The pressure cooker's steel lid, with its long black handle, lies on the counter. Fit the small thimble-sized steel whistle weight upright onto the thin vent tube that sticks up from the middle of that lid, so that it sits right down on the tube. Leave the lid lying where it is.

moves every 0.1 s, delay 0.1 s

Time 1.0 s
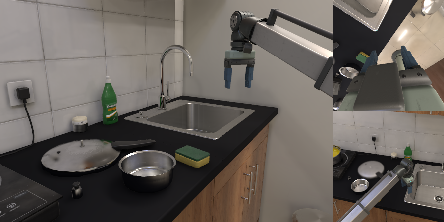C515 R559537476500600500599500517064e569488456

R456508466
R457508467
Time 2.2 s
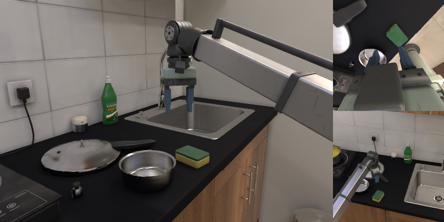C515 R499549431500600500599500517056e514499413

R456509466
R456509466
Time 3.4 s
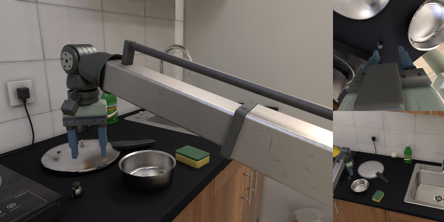C515 R443565389500600500599500517056e464514376

R478521483
R487518489
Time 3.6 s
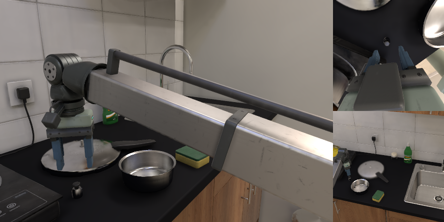C515 R439569385500600500599500516056e461516374

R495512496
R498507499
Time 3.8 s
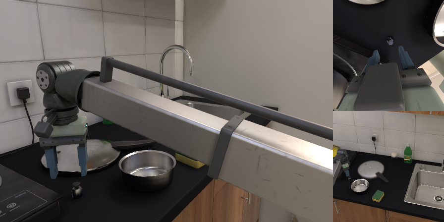C515 R437573384500600500599500517056e458521372

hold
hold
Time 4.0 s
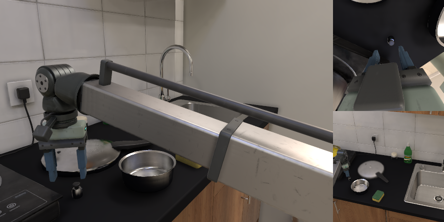C515 R436573384500600500599500517056e458521372

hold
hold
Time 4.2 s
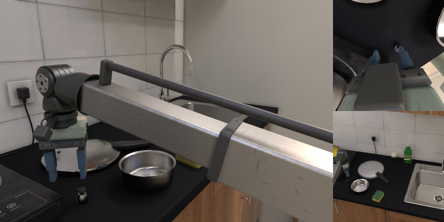C515 R436573384500600500599500517056e458521372

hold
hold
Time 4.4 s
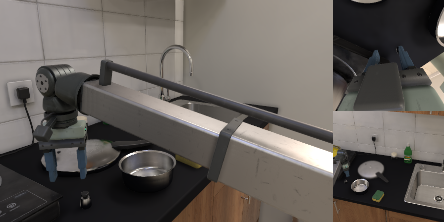C515 R437573384500600500599500517056e458521372

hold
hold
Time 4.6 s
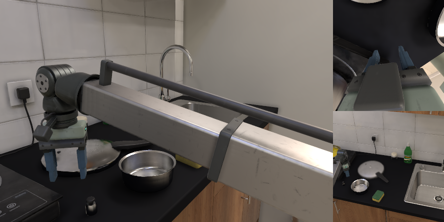C515 R437573384500600500599500517056e458521372

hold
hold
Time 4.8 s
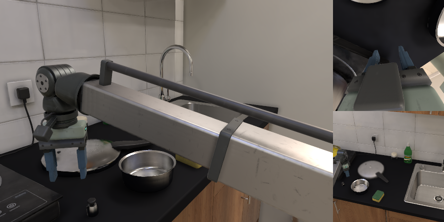C515 R437573384500600500599500517056e458521372

R508500494
R516500487
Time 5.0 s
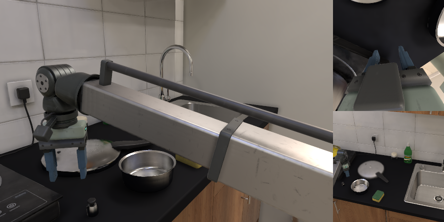C515 R437573384500600500599500517056e458521372

R526500479
R531502476500500500481
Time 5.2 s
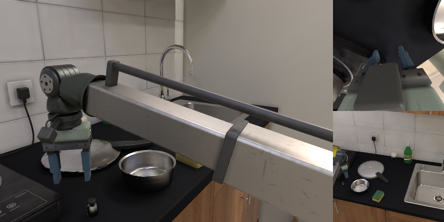C515 R441573380500600500599500517056e461521369

R531510476
R525519481
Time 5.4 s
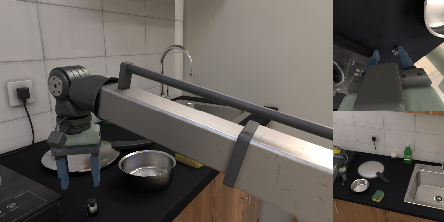C515 R450575373500600500599500517056e471523362

R514525489
R505526496
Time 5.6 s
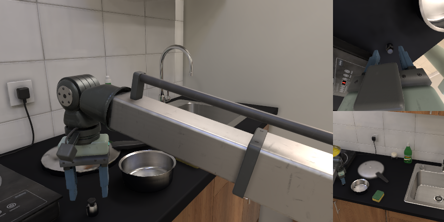C515 R453579371500600500599500517051e474525360

R500522500
R499516500
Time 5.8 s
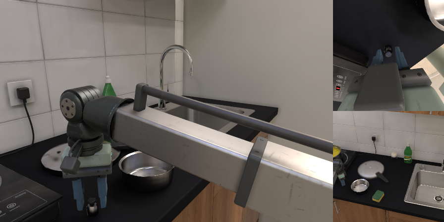C515 R453584371500600500599500517037e475530359

hold
R500502500
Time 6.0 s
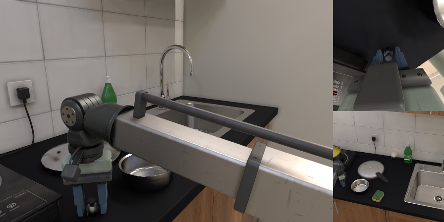C515 R453587371500600500599500517037e475534359

R500500500500500500463
R500500500
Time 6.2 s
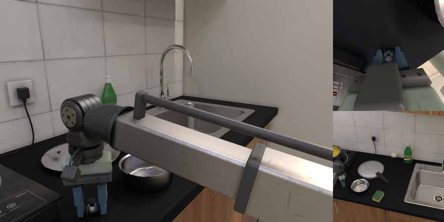C515 R453587371500600500599500517037e475534359

hold
hold
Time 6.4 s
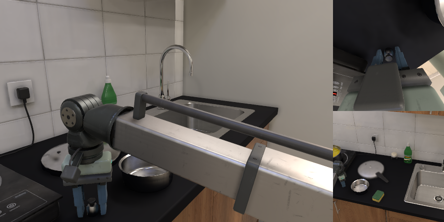C515 R453587371500600500599500517034e475534359

hold
hold
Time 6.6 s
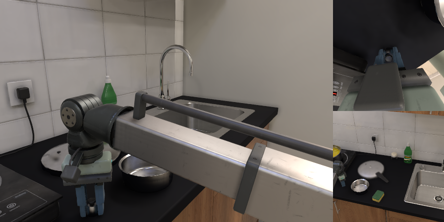C515 R453587371500600500599500517024e475534359

hold
hold
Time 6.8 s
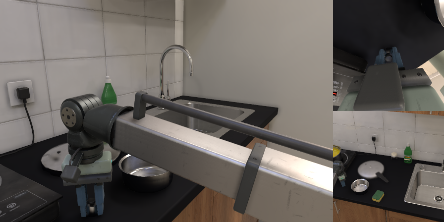C515 R453587371500600500599500517023e475534359

hold
hold
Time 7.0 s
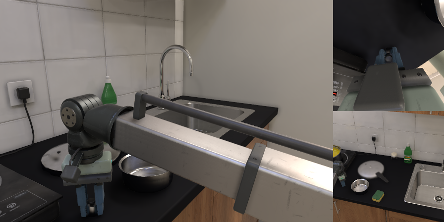C515 R453587371500600500599500517023e475534359

R500491500
R500480501
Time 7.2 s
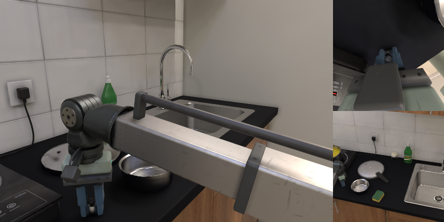C515 R453587371500600500599500517023e475534359

R498466505
R496457510
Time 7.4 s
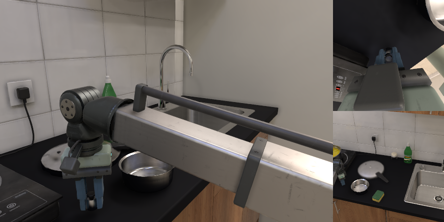C515 R453582371500600500599500517023e475531359

R492456518
R489459527
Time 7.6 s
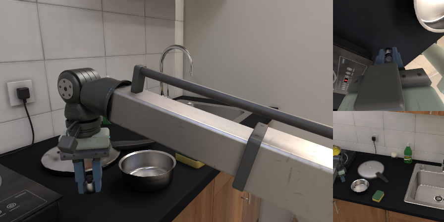C515 R452572374500600500599500517023e474523361

R486468536
R484478542
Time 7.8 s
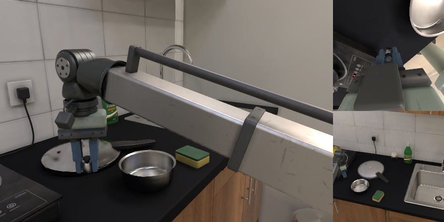C515 R449562382500600500599500517023e469512370

R481487546
R480494549
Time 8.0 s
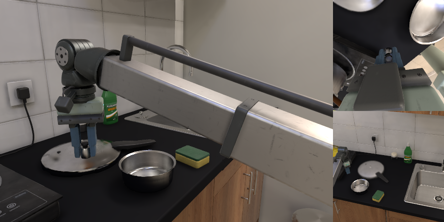C515 R446560389500600500599500517023e467510375

R481499549
R481500548
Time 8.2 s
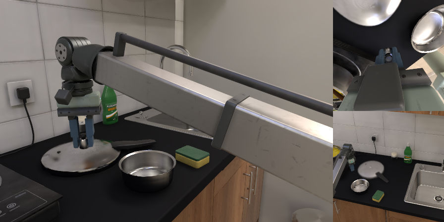C515 R441559400500600500599500517023e463508385

R480500549
R480499549
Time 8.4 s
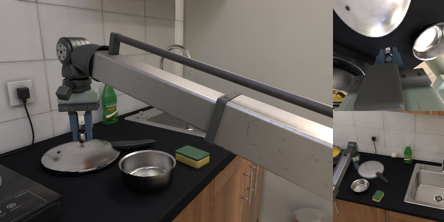C515 R437559410500600500599500517023e458508394

R481500549
R481501548
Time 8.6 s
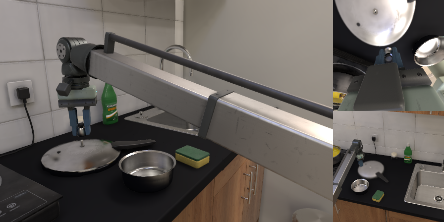C515 R433559421500600500599500517023e454507404

R483503544
R485504538
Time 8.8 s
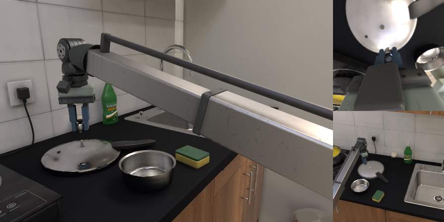C515 R429559434500600500599500517023e448508419

R489506525
R494507515
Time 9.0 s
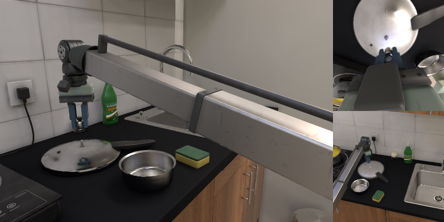C515 R426560439500600500599500517023e446508422

R498506508
R499504503
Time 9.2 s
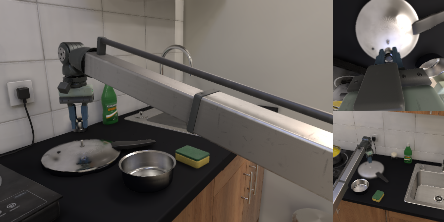C515 R426562441500600500599500517023e445510426

hold
hold
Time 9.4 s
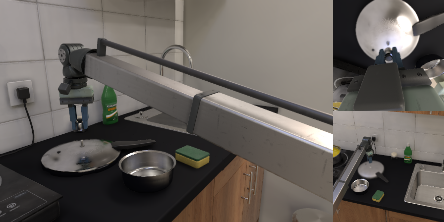C515 R425563442500600500599500517023e445510426

hold
R500500500
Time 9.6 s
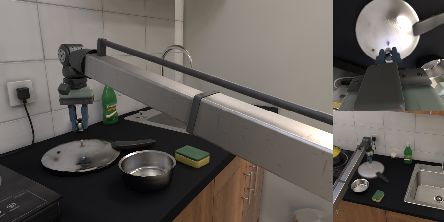C515 R425563441500600500599500517023e444511426

hold
hold
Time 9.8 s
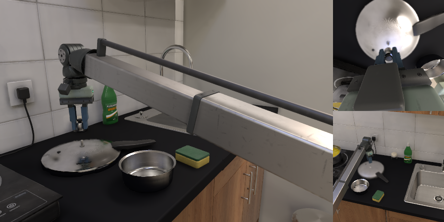C515 R425563441500600500599500517023e444511426

R500506500
R500512500
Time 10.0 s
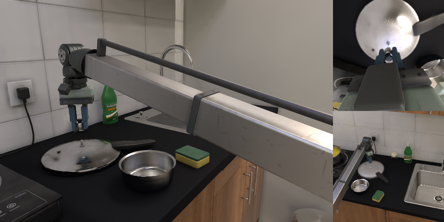C515 R425563441500600500599500517023e444511426

R500515500
R500513500
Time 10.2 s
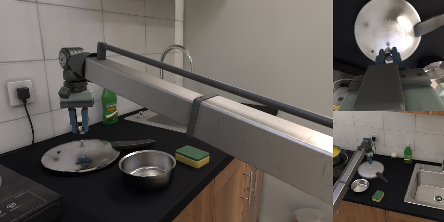C515 R425567442500600500599500517023e444514426

R500513500
R500512500
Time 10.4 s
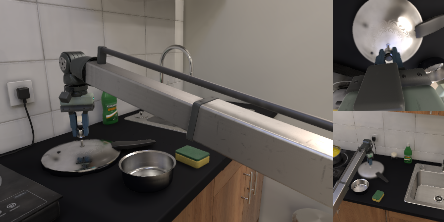C515 R425569442500600500599500517023e444516426

R500511500
R500510500
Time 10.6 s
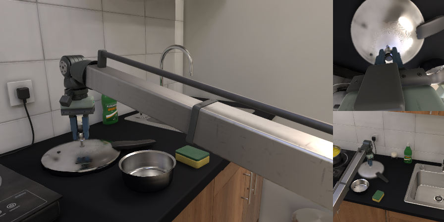C515 R425571441500600500599500517023e445518426

R500510500
R500508500
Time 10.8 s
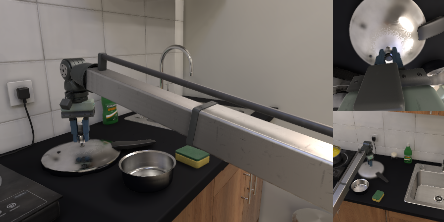C515 R425574442500600500599500517023e445521426

R500506500
R500505500
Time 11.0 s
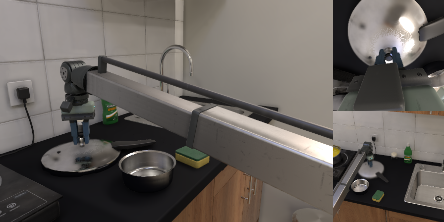C515 R425576442500600500599500517023e445523426

R500503500
hold
